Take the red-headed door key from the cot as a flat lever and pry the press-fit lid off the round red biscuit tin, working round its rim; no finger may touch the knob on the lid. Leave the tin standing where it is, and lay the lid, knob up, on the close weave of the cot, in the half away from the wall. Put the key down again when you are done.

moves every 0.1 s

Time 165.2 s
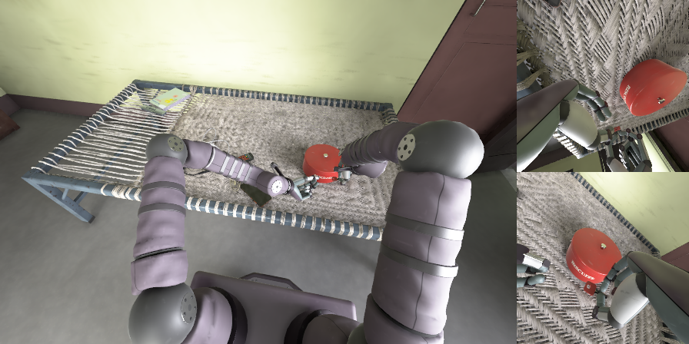C551 R593682389500600500509500600000t517531621i517550622m507538566r491536558l477535552e572559306 L565679384593500537500400499016t515473639i524442641m506442641r491468570l478468563e444598344

R508492495 L538500495e542495504
R498495495 L531500496e534497502
R495498496 L521500497e523498501
R495499497 L512500498e513499500
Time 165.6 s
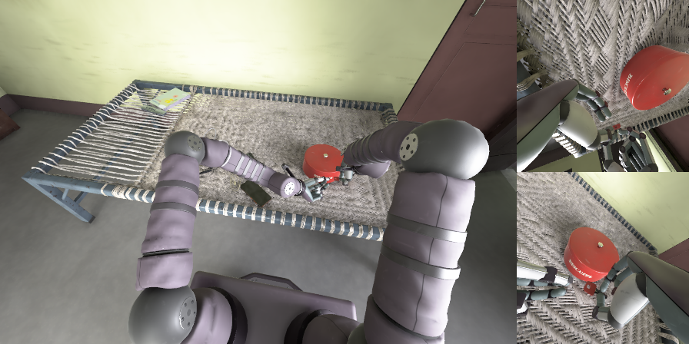C550 R589679389500600500510500599000t517531621i517550622m507538566r491536558l477535552e567556306 L570677385593500538500400499016t515473639i524442641m506442641r491468570l478468563e451594347

Le506500500
hold
hold
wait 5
R499498499 L504500501
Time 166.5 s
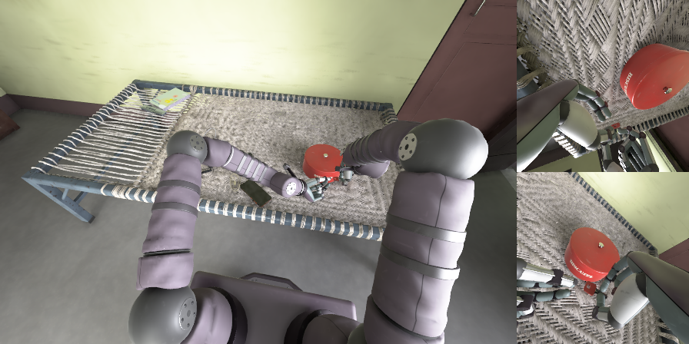C551 R593681387500600500510500599000t517531621i517550622m507538566r491536558l477535552e571557305 L576679384593500538500400499016t515473639i524442641m506442641r491468570l478468563e457596345

L509500503
L515501505
L518501506
L518501506
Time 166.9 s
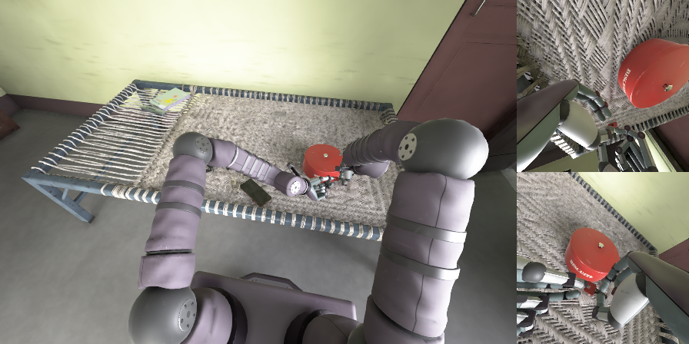C551 R592681387500600500510500599000t517531621i517550622m507538566r491536558l477535552e571557305 L580680385593500537500400499016t515473639i524442641m506442641r491468570l478468563e460597346

L516500505
L513499504
L509499503
L506499502
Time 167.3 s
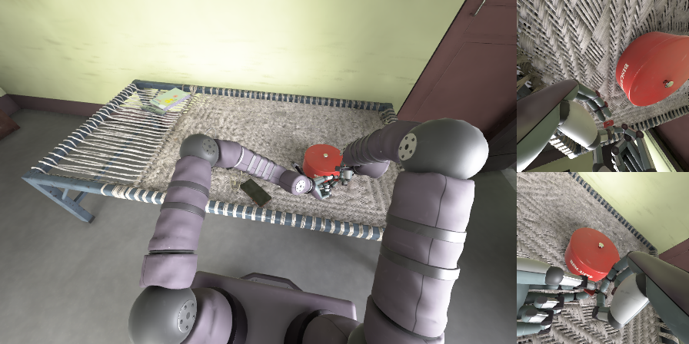C551 R592681387500600500510500599000t517531621i517550622m507538566r491536558l477535552e570557305 L584680387593500537500400499016t515473639i524442641m506442641r491468570l478468563e464599346

L503499501
hold
Lt500495501i500506500m500506500
hold
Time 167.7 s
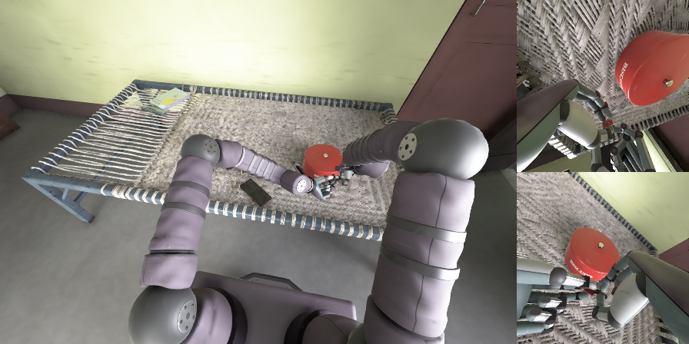C551 R592681387500600500510500599000t517531621i517550622m507538566r491536558l477535552e571557304 L585680387593500538500400499010t515471640i524446641m506446641r491468570l478468563e465599346

Lt500495500i500506500m500506500
Lt500494500i500506500m500506500
Lt500494500i500506500m500506500
Lt500495500
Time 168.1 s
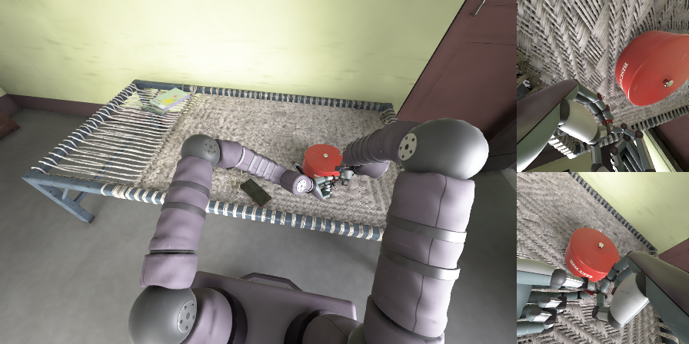C551 R592681387500600500510500599000t517531621i517550623m507538566r491536558l477535552e571557304 L585680387593500538500400499000t515466641i524452642m506452642r491468570l478468563e465599346

Lt500496498i499502498m500502498r500500499
Lt501489495i498505497m499505496r500500497l500500497
Lt502482493i497508496m499508495r500500496
Lt502482493r500500496l500500497
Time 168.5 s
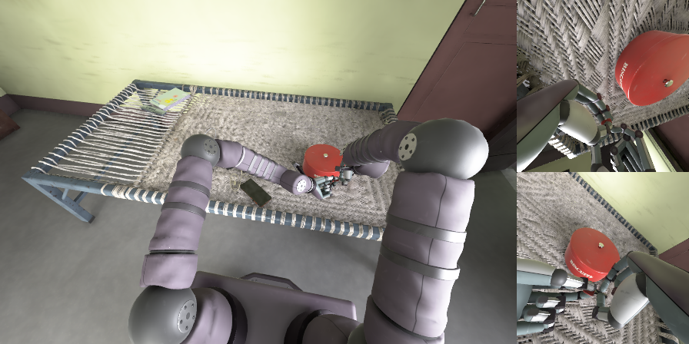C551 R592681387500600500510500599000t517531621i517550623m507538566r491536558l477535552e571557304 L585680387593500538500400499000t515464639i524452641m506452640r491468567l478468560e465599346

Lt502484494i498509496m500509495r500499496l500499497
Lr500499496l500499497
Lt501485495r500499497l500499497
Li497509496r500499497l500499497
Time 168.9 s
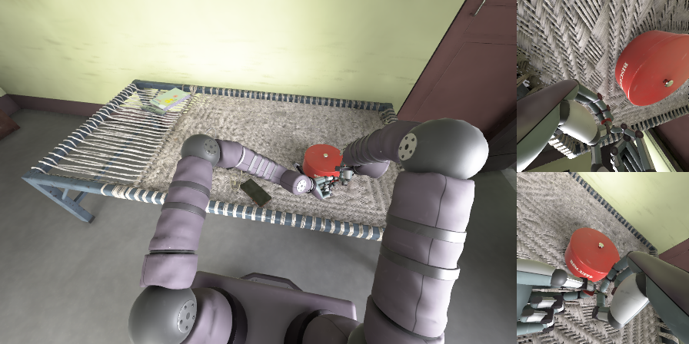C551 R592681387500600500510500599000t517531621i517550623m507538566r491536558l477535552e570557304 L585680387593500538500400499000t515463639i525453641m507452640r491466562l478467556e465599346

hold
Lr500499497l500499497
Lt501490497i498506497m499506497r500499497
Rt500503499i501496498
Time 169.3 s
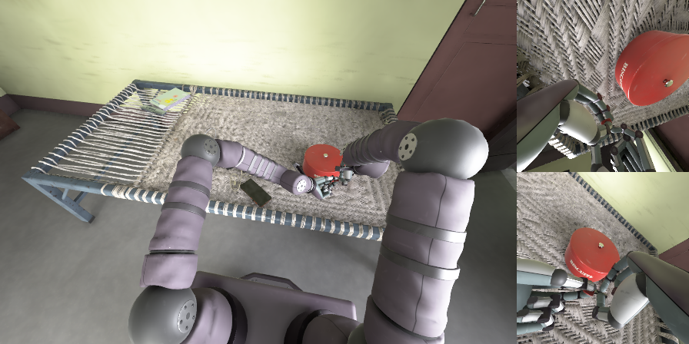C551 R592681387500600500510500599000t517531621i517550623m507538566r491536558l477535552e570557304 L585680387593500538500400499000t515464639i524453640m506452640r491465559l478466553e465599346

Rt499500500i500499500 Lr500498498l499499499
Rt500498500i500502500
Rt499495501i499505500
Rt500493501i499508500m500499503r500499503l500499503
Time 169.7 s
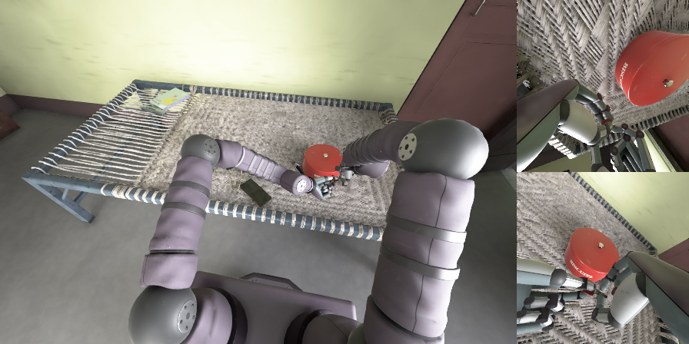C551 R593681387500600500510500599003t516527622i517554623m507537566r491536558l477535552e571557304 L585680387593500538500400499000t515464639i524453640m506453640r491463557l477465552e465599346

Rt500497500m500498508r500498506l501498505
Rm500497509r500498506l501498505
Rm500499509r500498506l500499506
R502497499m500500506r500498506l500499505
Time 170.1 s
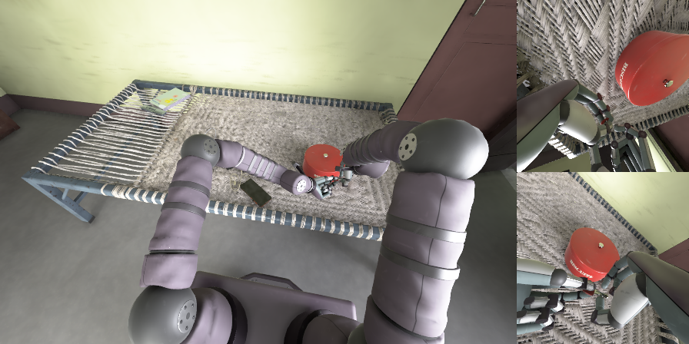C551 R592681387500600500510500599006t516526621i516559623m507535577r491533566l478533559e571557304 L585680387593500538500400499000t516463639i524454640m506454640r491463557l477465552e465599346

R505494499l500499504
R510490500501501501500t499489501i499512500m500500502r500499503l500499502 Lt500493498i499503499m500504498
R515486501501503502500t499484507i498523513 Lt500495499i499502500m500503499
R519488506503507506500t499477516i499528517l500500501 L499500498499499500500
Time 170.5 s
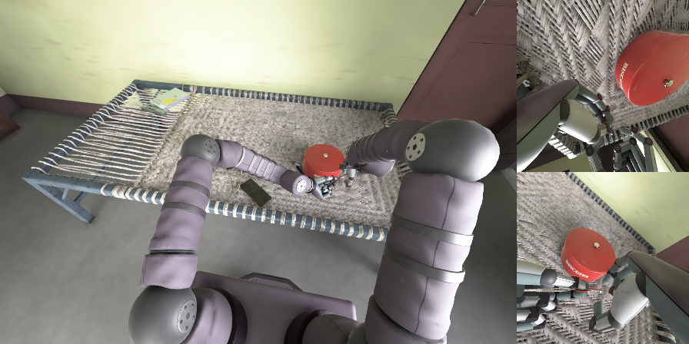C551 R596678388499600501512500599028t516513626i514576632m507535580r491532570l478532562e572556303 L585680387593500538500400499000t516462639i524454640m506453640r491463557l477465552e465599346

R520496512505512511500t499469516i500533513 L498501498499496500500
R521505518508516515500t500468508i501528505 L497504496499490501500i499504498m500504498e533470488
R521510523510519518500 L494507496499483502500t500494498e560453475
R519512523510519518500 L492507496499478503500e574449465
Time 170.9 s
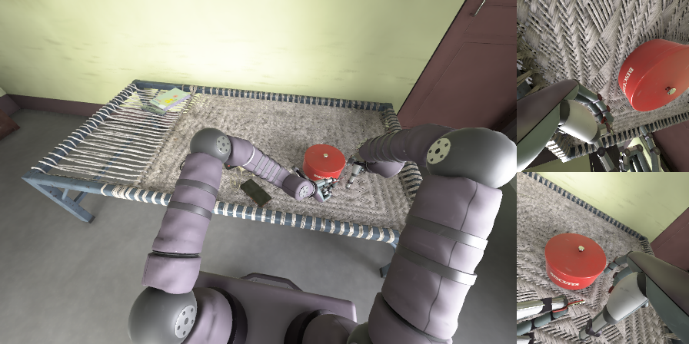C551 R602679394483598510530495595079t515478638i515609641m507535580r491532570l478532563e583560303 L584683386588502548502400501000t516462639i524454640m506453640r491463557l477465552e473592343

R516511520508517516500t500496499 L491506499500478503500t500492497i498504498m500505497e575456459
R513509517507515514500 L490506500500479502500t500490497i498505498m499506497e578464451
R512508515507514513500 L491506500500480502500t500489496i498506497m499507497e586471439
R512509514507513512500 L492505499499480502500t500487496i498507497e593480425
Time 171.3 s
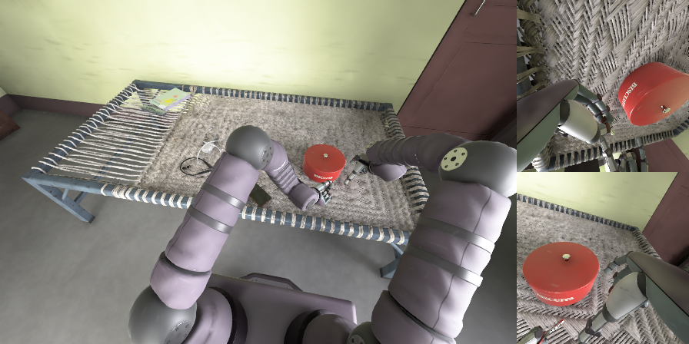C550 R601681402470593521546494589082t515475637i515610641m507535580r491532570l478532563e589566306 L576684388575505566504400503000t516461639i524454640m506454640r491463557l477465552e493577330

R512508515507513512500 L493503499500480502500t500485495i498508496m500508496e593493414
R511509515507513513500 L493502499500479502500t500485494i497509496e585506411
R510512517507514513500 L493503500500476502500t500485494e576520410
R508515517507514513500 L493505500500473502500e565531414
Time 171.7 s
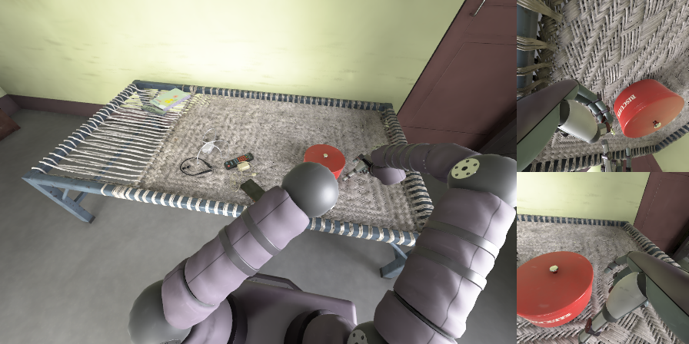C550 R604684408461586533560496580082t515476637i515610641m507535580r491532570l478532563e597573305 L572686389557508582506400505000t517461639i524454641m506454640r491463557l477465552e521577304

R501520517505511510500 L492507499500470503500m499509495e551536427
R495523515 L492508499500468503500
R488525514 L492510500499469503500
R486525513 L492512502499472503500
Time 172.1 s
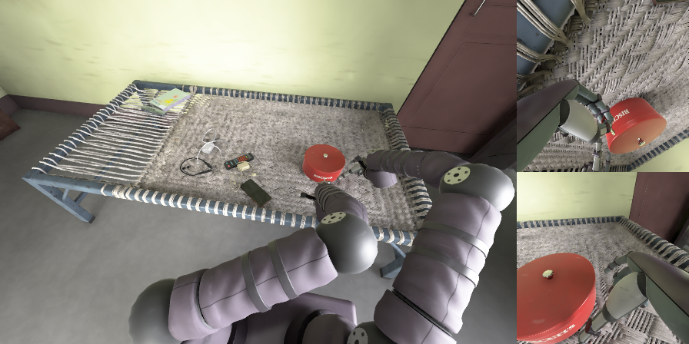C550 R602692414458582539566498575082t515476637i515610641m507535580r491532570l478532563e601582308 L569689390527510596507401508000t517461639i524454641m506455640r491463557l477465552e535587284

R487522511 L495512507499479502500
R489517508 L499512512500487502500
R493510505 L501510514500493501500e499516519
R496505502 L502508513
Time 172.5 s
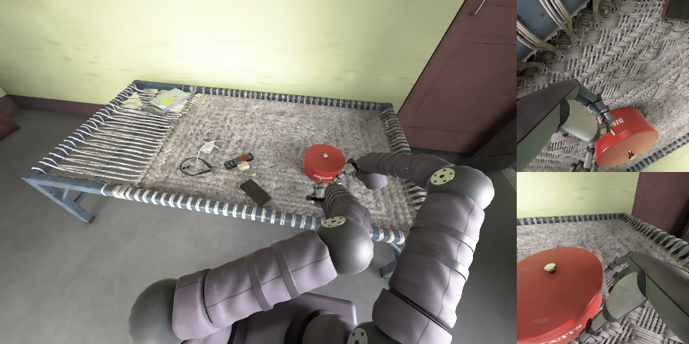C550 R599697417458582539566498575082t515476637i515610641m507535580r491532570l478532563e600588312 L567693393512511599507401510000t517461639i524454641m506455640r491463557l477465552e537594286

hold
L500501505
hold
hold
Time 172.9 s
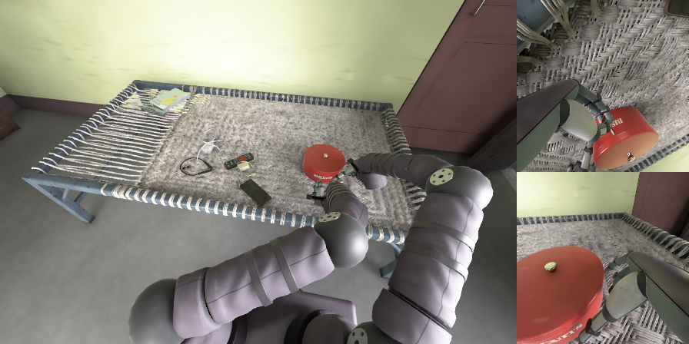C551 R604700415458582539566498575082t515476637i515610641m507535580r491532570l478532563e604590311 L572696394512511599507401510000t517461639i524454641m506455640r491463557l477465552e540598287

hold
L500499499
hold
L499499499500500501500
L497499500500502504500
L495499501501503508500
L492499502502506513500e498501507
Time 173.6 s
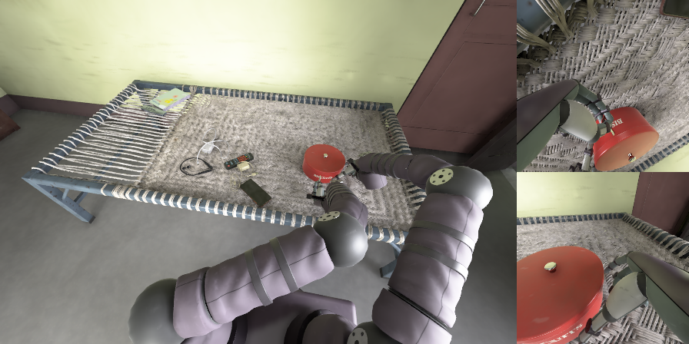C551 R604700415458582539566498575082t515476637i515610641m507535580r491532570l478532563e604590311 L572696394513511599511401510000t517461639i524454641m506455640r491463557l477465552e540598288

L489499502502507518500e497500509
L488499503502509520500e497501511
L487498503502509522500e497501510
L487499503503509522500e497502510
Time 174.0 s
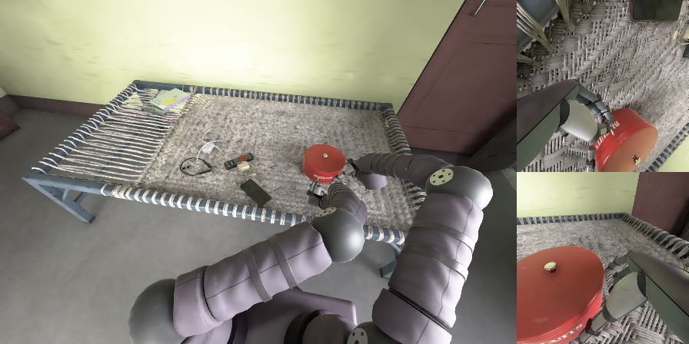C550 R599698417458582539566498575082t515476637i515610641m507535580r491532570l478532563e600588312 L564695396520513597532406506000t517461639i524454641m506455640r491463557l477465552e535596292

L487498504503509522500e498503507
L488498505503509522500
L489498506503509523500
L490498507502509523500
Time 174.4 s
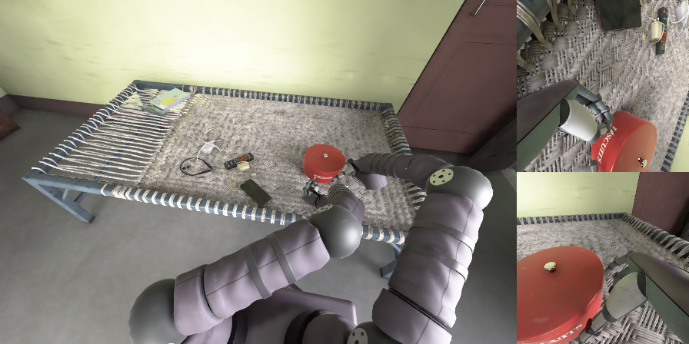C550 R599698417458582539566498575082t515476637i515610641m507535580r491532570l478532563e600588312 L561694398526515595555417498000t517461639i524454641m506455640r491463557l477465552e535596293

L491498508502509523500
L491497508502509522500
L491497508503509522500
L492497509503509522500
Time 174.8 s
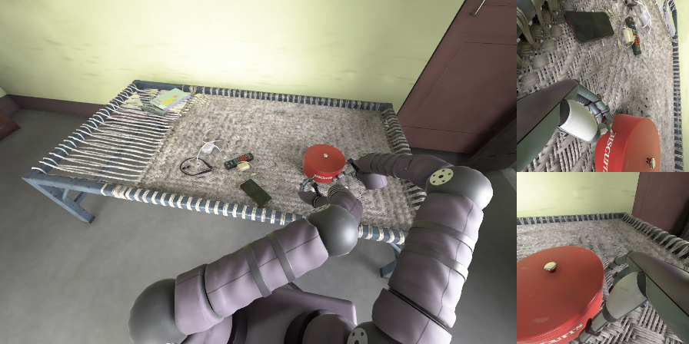C550 R599698417458582539566498575082t515476637i515610641m507535580r491532570l478532563e600588312 L558694400531521593574433490000t517461639i524454641m506455640r491463557l477465552e535598295

L492497508503508520500
L493498507502507517500
L495498504501505512500
hold
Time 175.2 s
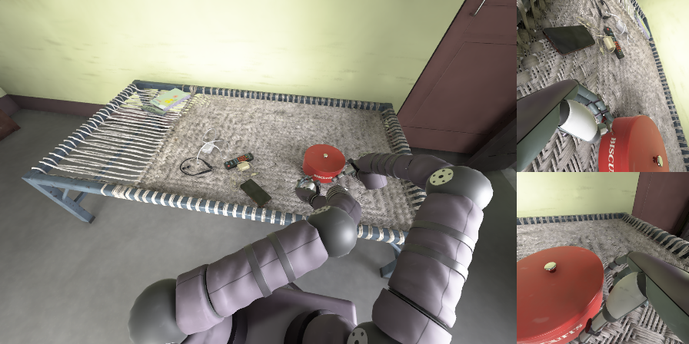C550 R599698417458582539566498575082t515476637i515610641m507535580r491532570l478532563e600588312 L556694402534526590585450482000t517461639i524454641m506455640r491463557l477465552e535601295

hold
hold
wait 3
L499499501
hold
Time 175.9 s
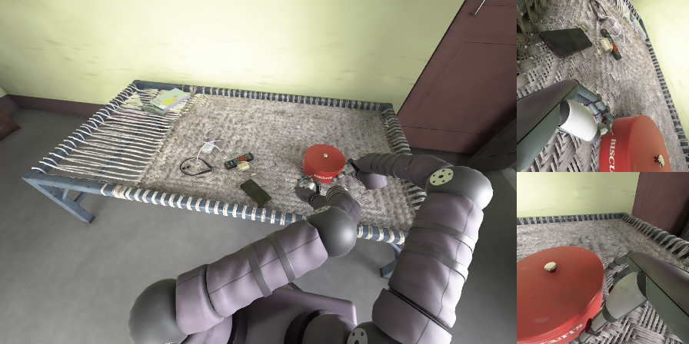C550 R599698417458582539566498575082t515476637i515610641m507535580r491532570l478532563e600588312 L556694403535526590586452481000t517461639i524454641m506455640r491463557l477465552e535601295

hold
hold
R498498501 L501499501
R497498502 L502499503
R495499503 L504499506
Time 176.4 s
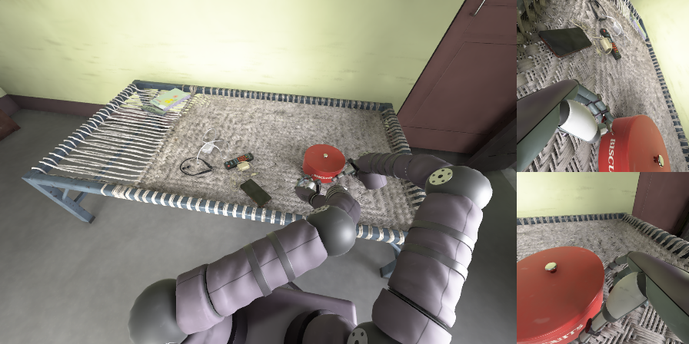C550 R599698417458582539566498575082t515476637i515610641m507535580r491532570l478532563e599588313 L556694403535526590586452481000t517461639i524454641m506455640r491463557l477465552e535601296

R495499504 L505499508e499506504
R494499504 L505498508501500500500e500508504
R495498504 L505497507
L503496504502500498500
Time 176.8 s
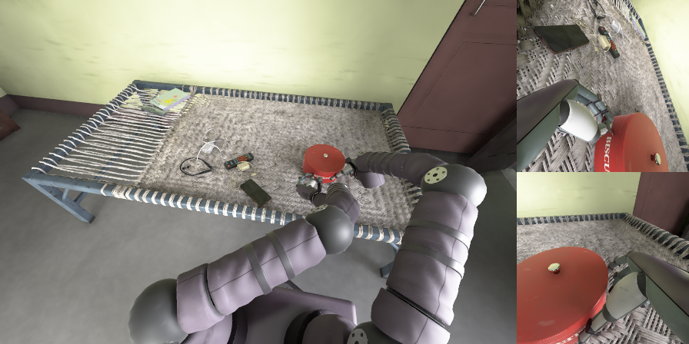C550 R597698418458582539566498575082t515476637i515610641m507535580r491532570l478532563e598588314 L558694406534526590586452481000t517461639i524454641m506455640r491463557l477465552e534603297

R497499501 L501494502504500495500
R498499500 L500492500505500494500t500487495i498508496m500507496
L500491499505500493500t499493498i499506498m500504498
L499494499502500497500t499495498i499505498
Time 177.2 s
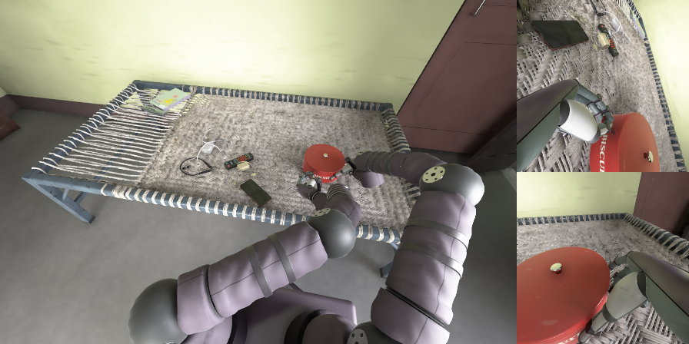C550 R597698419458582539566498575082t515476637i515610641m507535580r491532570l478532563e597588314 L559692407536520591583448479000t517461639i524454641m507454640r491463557l477465552e536603295

L497498498499500501500
L495502497497501504500
L491505498496503506500
L483506505497508505500
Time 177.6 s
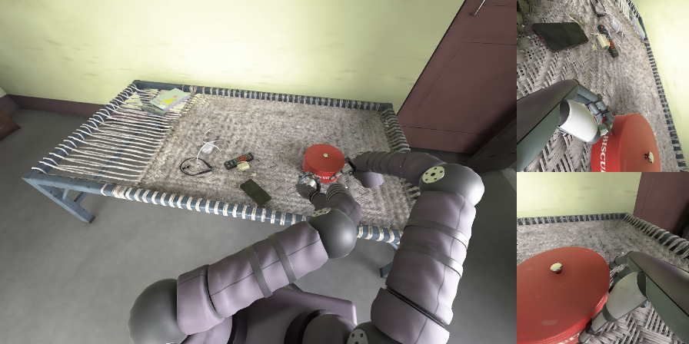C550 R597698419458582539566498575082t515475637i515610641m507535580r491532570l478532563e597588314 L557692406536523590584450479000t517462639i524454641m506454640r491463557l477465552e535602295

L476505514498513504500
L471503524499517502500
L473501531499520501500
L479499531499518500500
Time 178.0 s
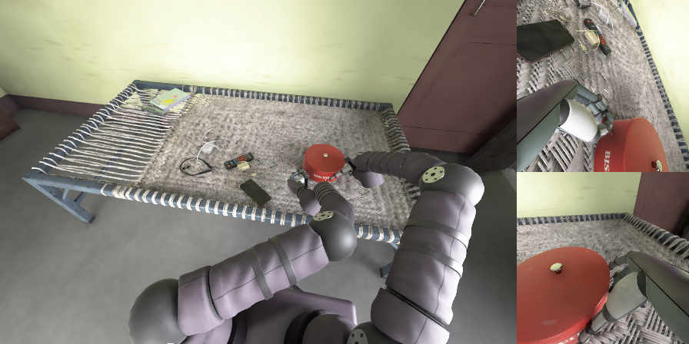C550 R597698419458582539566498575082t515475637i515610641m507535580r491532570l478532563e597588314 L551694412550525583581452465000t517462639i524454641m506454640r491463557l477465552e536606294

L487499526499515500500t499491498i498505498
L497498518t500489497i498506497m499506497
L503498511500505500500t500488496i498507497
L504496506501502498500t500487495m500507496
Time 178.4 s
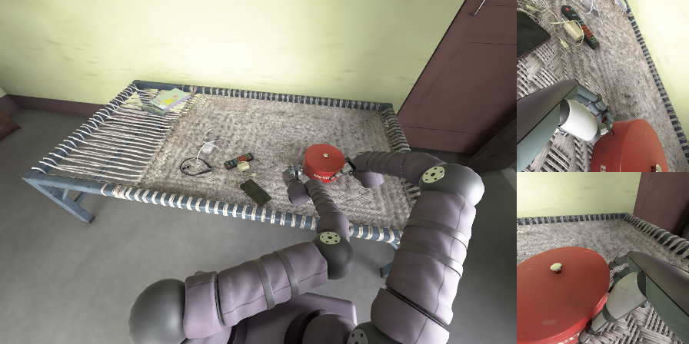C550 R597698419458582539566498575082t515475637i515610641m507535580r491532570l478532563e597588314 L549694419561526575576452456000t517461639i524454641m506455640r491463557l477465552e539619290

L501496503502501496500t500488496i497507497
L500494501502501494500m500506497e502532482
L500492500503501493500t499493498i498505498m499504498e501534481
L500492499t499494498e501521487
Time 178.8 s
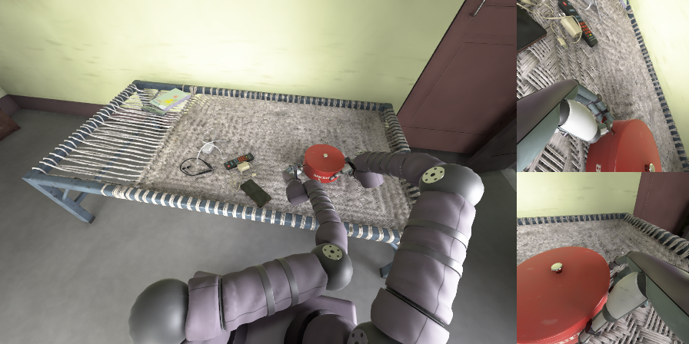C550 R597698419458582539566498575082t515475637i515610641m507535580r491532570l478532563e597589314 L549692420563521575573449454000t517461639i524454641m506455640r491463557l477465552e539629285

L499495499e500511494
L497499499499500502500e500494505
L493503501498501507500e499485511
L488506507497505507500e496506512
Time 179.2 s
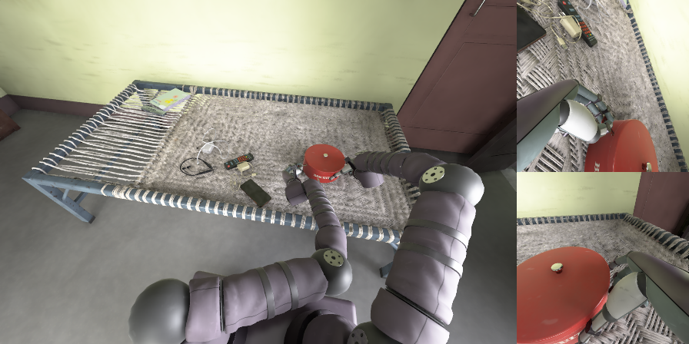C550 R597698419458582539566498575082t515475637i515610641m507535580r491532570l478532563e597589314 L549692420563522575573449454000t517462639i524454641m506455640r491463557l477465552e539629284

L485506516498509506500e493515515
L485504527499515503500e487521530
L489500536500519501500e482514542
L495498537501520500500t499492498e479508548
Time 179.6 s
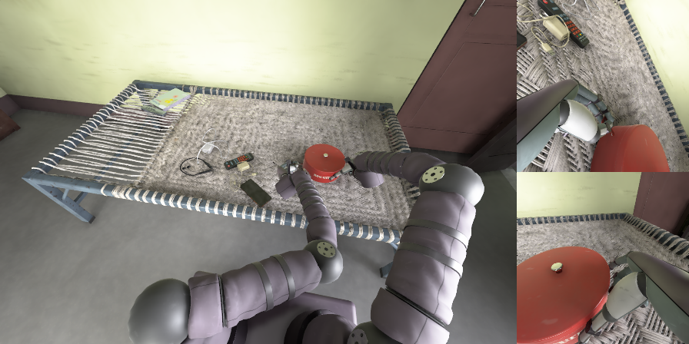C550 R597698419458582539566498575082t515475637i515610641m507535580r491532570l478532563e597588314 L545694427571527566569452446000t517462639i524454641m506455640r491463557l477465552e536634292

L501497532501518500500t499490497i498506497m500505497e479501546
L506497521501512500500t500488496i498507497m500506497e485495533
L507497512501507499500t500487495i497508496m500507496e491491520
L507496505500503498500t500486495e495492513
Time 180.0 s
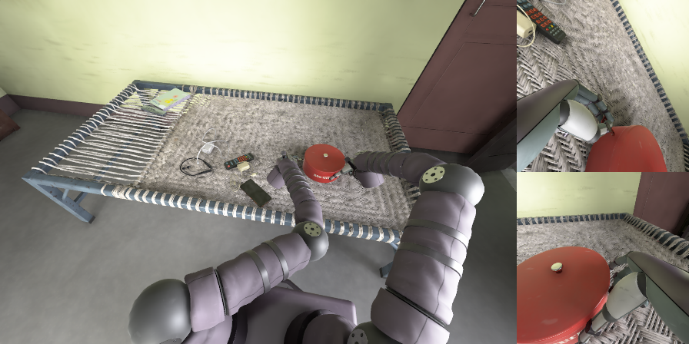C550 R597698419458582539566498575082t515475637i515610641m507535580r491532570l478532563e598589314 L546694434580526554559452435000t517461639i524454641m506455640r491463557l477465552e531633303

L504495501500502496500t499490496i497506497m500506497e497492509
L502493500500501494500t500486495i497508496m499508496e498491506
L500492499501500492500t500489496i498507496m499507496e498492507
L499492500501500492500t499494498i499505498m500504498e498492506
